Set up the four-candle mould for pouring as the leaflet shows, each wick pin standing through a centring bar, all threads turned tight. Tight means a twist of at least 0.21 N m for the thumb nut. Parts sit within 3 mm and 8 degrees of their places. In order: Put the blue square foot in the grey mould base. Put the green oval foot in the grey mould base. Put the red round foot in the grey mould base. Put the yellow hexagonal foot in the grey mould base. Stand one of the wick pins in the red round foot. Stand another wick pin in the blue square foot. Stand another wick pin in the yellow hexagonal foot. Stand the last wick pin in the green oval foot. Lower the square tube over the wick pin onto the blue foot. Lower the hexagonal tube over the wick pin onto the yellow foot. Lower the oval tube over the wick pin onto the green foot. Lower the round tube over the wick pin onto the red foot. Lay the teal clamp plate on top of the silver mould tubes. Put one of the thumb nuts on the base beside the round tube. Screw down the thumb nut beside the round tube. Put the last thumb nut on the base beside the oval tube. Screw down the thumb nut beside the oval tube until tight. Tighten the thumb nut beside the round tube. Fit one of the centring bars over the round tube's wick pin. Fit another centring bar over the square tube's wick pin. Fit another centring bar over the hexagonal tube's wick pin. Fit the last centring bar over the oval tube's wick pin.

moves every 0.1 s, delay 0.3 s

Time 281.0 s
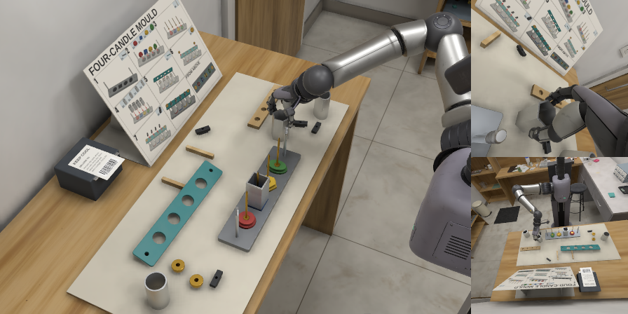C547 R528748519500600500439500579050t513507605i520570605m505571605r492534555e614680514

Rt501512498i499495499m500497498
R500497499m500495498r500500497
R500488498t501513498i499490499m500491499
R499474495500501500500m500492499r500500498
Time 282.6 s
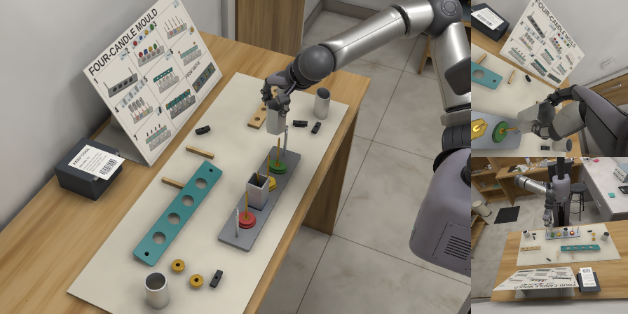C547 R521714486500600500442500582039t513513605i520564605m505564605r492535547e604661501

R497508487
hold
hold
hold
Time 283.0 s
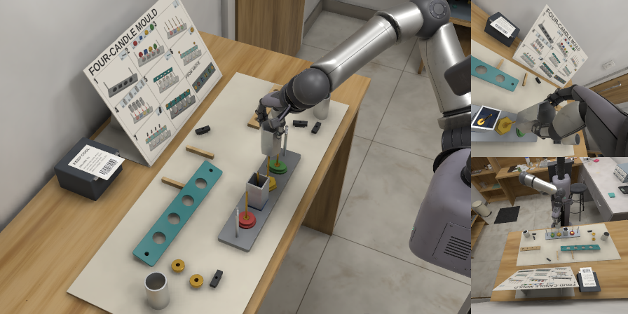C547 R518716473500600500444500583039t513513605i520564605m505564605r492536547e595657493

hold
R500508499500501500500
R499518500
R499531500500501500500
R499538500e487511503
R500542499e485513504
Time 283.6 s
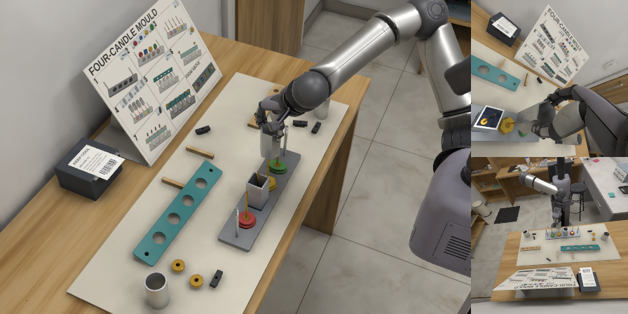C547 R517717472500600500444500583039t513513605i520564605m505564605r492536547e593657493

R500541499e484514503
R501536499e486512501
R501528499e489510500
R501516499t502515498i499492499
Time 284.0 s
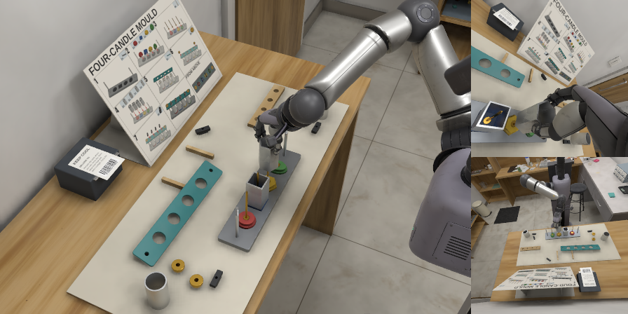C547 R517729472500600500445500583039t513513605i520564605m505564605r492536547e589660494

hold
hold
hold
R500503498
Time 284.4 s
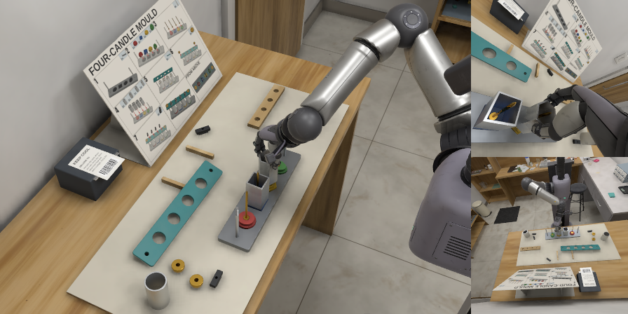C547 R517740473500600500445500583039t513513605i520564606m505564605r492536547e585663494

R500508498
R500511498
R500511499
hold
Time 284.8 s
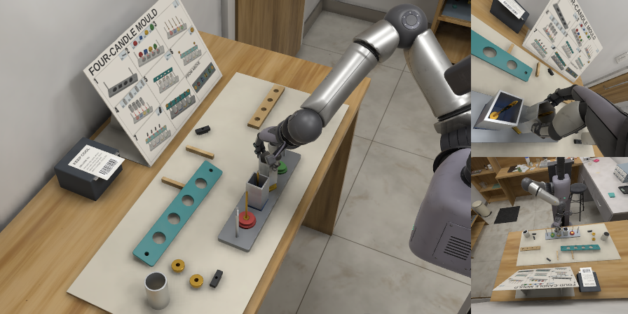C547 R517741472500600500445500583039t514513605i520564606m505564605r492536547e585664494

hold
hold
hold
R500501499t501511498i499494499m500495499
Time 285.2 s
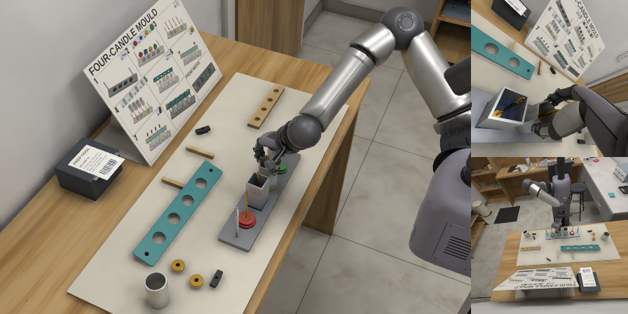C547 R517744472500600500445500583039t514513605i520564606m505564605r492536547e583665494

Rt500504500i500498500m500498500
R500500499t500499500i500501500m500501500
Rt500498500i500502500m500502500
Rt500497500i500503500m500503500
Rt500496500i500504500m500504500
Rt500489500i500511500m500511500r500499504
Ri500511500m500511500r500498505
Rt499493500r500498505
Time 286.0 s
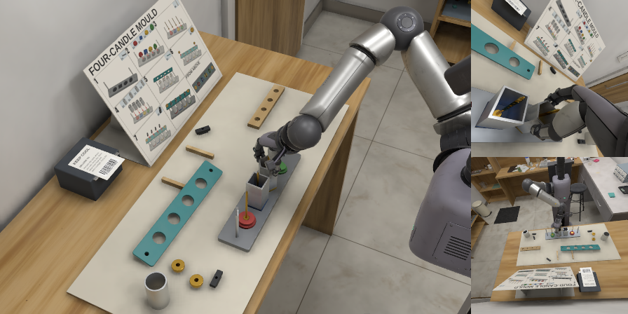C547 R517744472500600500445500583045t514510605i520567606m506567605r492536547e583665494

Rr500499504
Rr500500503
hold
R500497499
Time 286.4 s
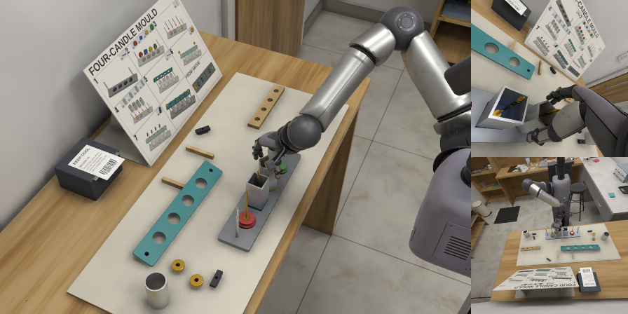C547 R517744472500600500445500583066t513500605i520579606m506578605r492533553e583665494

R501488500r500500501
R502478503
R508472512500502500500e521492508
R514472523500504500500e529495514
R523478538500507500500e538500521
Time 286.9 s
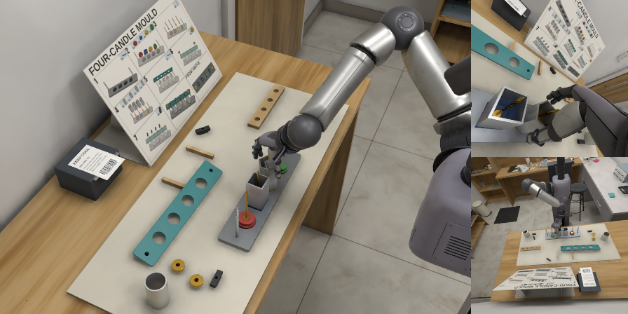C547 R517742472500600500445500583067t513500605i520579606m506579605r492534555e585663494

R530485550500509500500e546505525
R535492558500511500500e550511527
R537496562501511500500e552516526
R538501563501512499500e551522524
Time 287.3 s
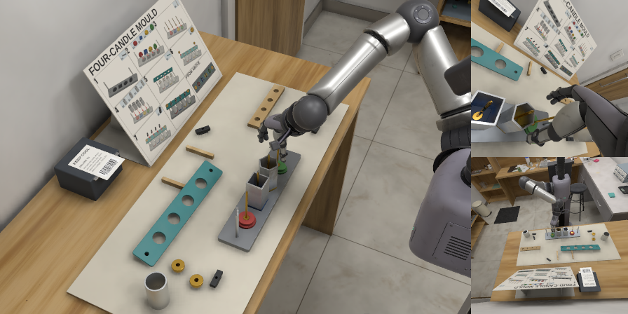C547 R522734482500600500449500586067t513500605i520579606m506579605r492534555e597663500

R538504562501512499500
R537507562500512499500
R537507562500511500500
R537507562501511500500e545540513
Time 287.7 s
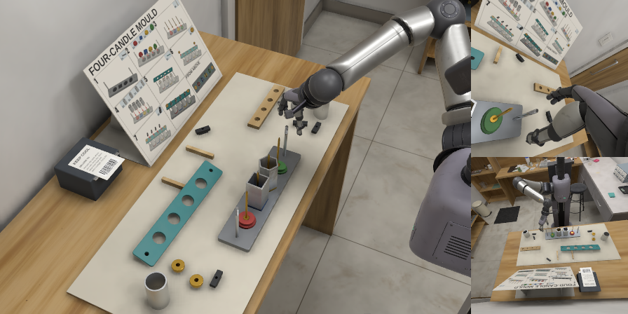C547 R534732500500600500459500591067t513500605i520579606m506579605r492534556e611667507

R536507560501511500500e541550512
R532507554501510499500e533551509
R527508546501509499500e525545505
R519512532501507499500
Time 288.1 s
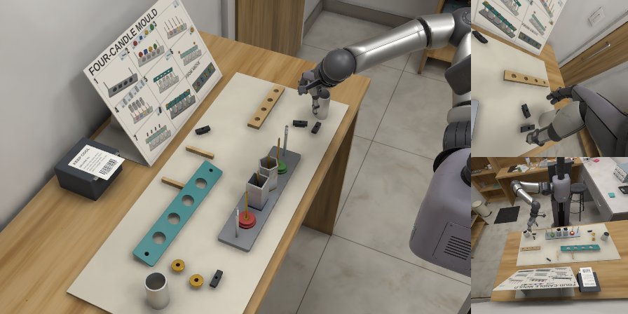C547 R548735525500600499473500596067t513500605i520579606m506579605r492534556e631683513

R512514519
R505512508
hold
hold
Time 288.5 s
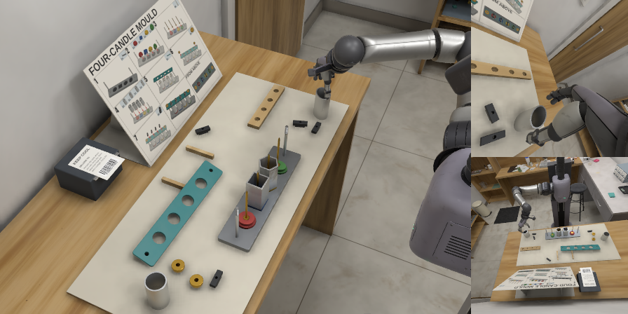C547 R557738539500600500482500598067t513500605i520579606m506579605r492534556e637694515

hold
hold
hold
R500507499
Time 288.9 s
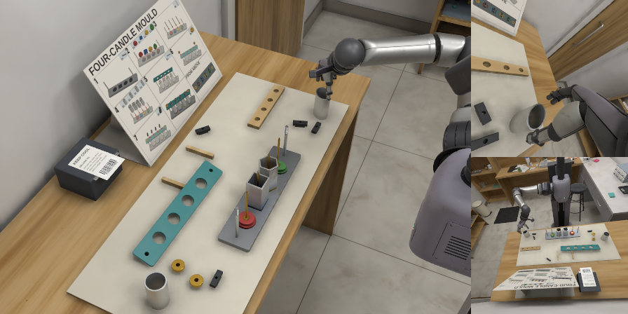C547 R558741541500600500484500599067t513500605i520579606m506579605r492534556e638696515

R500514499
R500520499
R499519499
R499512499
R499505499
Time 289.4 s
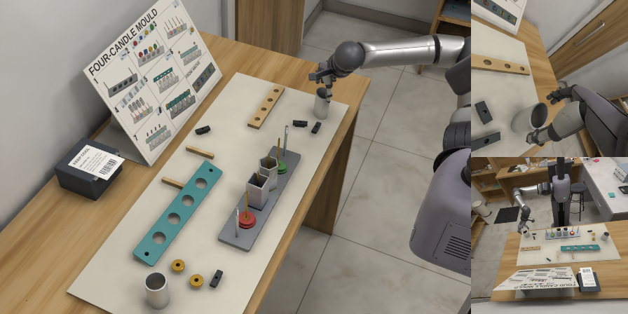C547 R558744541500600500484500599067t513500605i520579606m506579605r492534556e638696515

hold
hold
Rt500502500i500497500m500496500
Rt500510500i500489500m500488500
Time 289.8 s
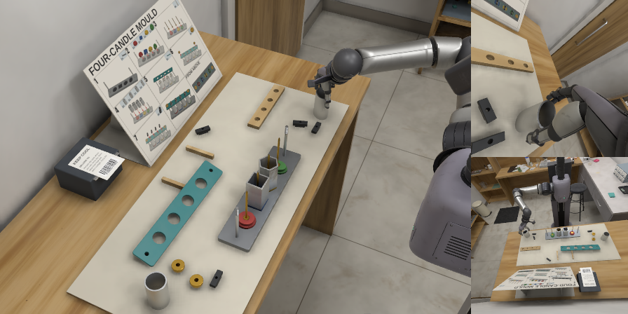C547 R558748541500600500484500599067t513500605i520579606m506579605r492534556e638697515

hold
Rt500509500i500496500m500495500
Rt500496500i500497500m500501500
Rt500502500i499498500m500497500
Rt500508500i499495500m500494499r500500498
R500500499t501514499i499494499m500492498
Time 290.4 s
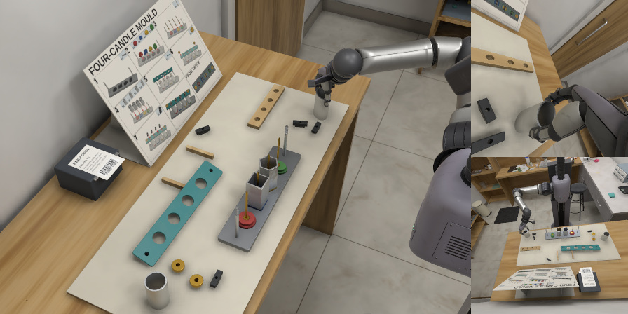C547 R558748541500600500484500599050t513507605i520570606m506570605r492534556e638697515

R500498499r500500497
R498488497500499500500t501513499i500493499m500493499
R496477493500497500500m500493499r500500498
R489469482500491500500t500513499r500500498
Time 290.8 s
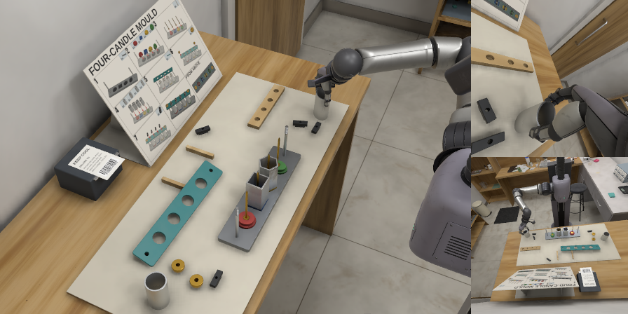C547 R558748541500600500484500599048t513507605i520568605m506568605r492534554e638697515

R482466469500485500500r500500498
R475463457500479500500
R470460449500475500500r500500498
R467459444500473500500
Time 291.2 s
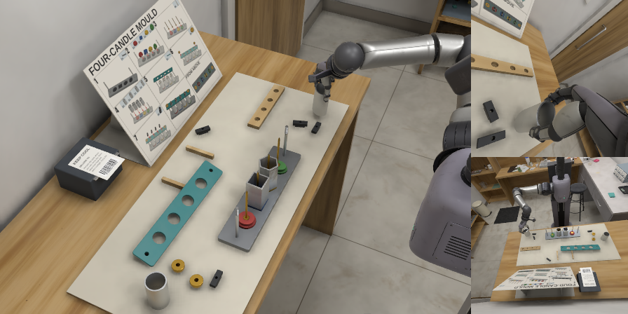C547 R556741538500600500478500598048t513507605i520568605m506568605r492534551e638695515

R466459443500472500500
R465459442500472500500r500501498e478466493
R465461442499471500500e476468491
R465468441499471500500
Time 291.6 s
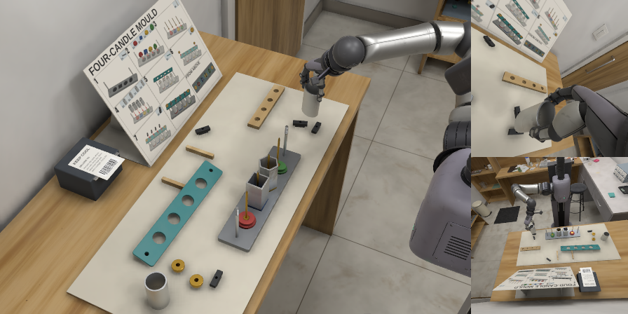C547 R546728521500600500451500587048t513507605i520567605m506568605r492534549e633686514

R466476442499471500500
R469485447499474501500r500501499
R474494456499478501500
R481503469499484501500
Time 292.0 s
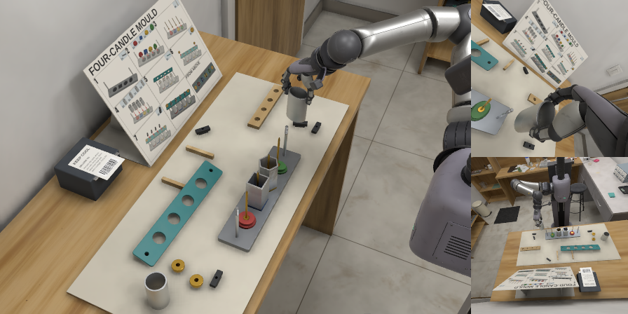C547 R534716502501600500425500566048t513507605i520567605m506568605r492535547e625674511

R488510481500490501500
R494509490
R498506496
hold
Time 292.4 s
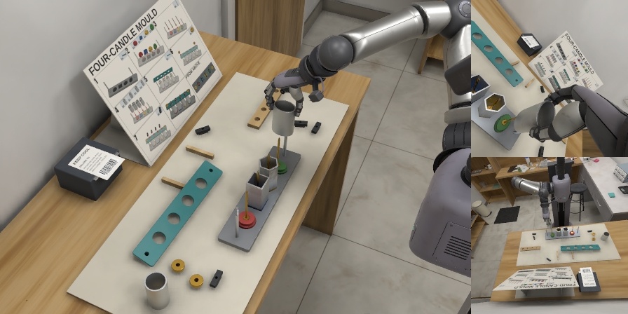C547 R525714488500600500411500546048t513507605i520567605m506568605r492536546e616667507

hold
hold
R500507499500499500500
R500517500500498500500e498509505
